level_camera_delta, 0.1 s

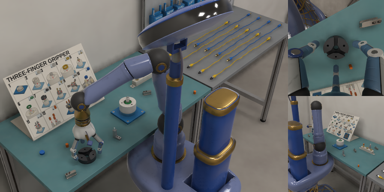R -230 1124 1106, 0 100 -1, -99 0 13, 96, tips 0 -56 147, 48 28 147, -48 28 147. Base. Camera 1170, 1 61 80, 100 -1 0

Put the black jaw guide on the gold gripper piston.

R500509500501500500500t500499500i500500500m500500500 B500500500
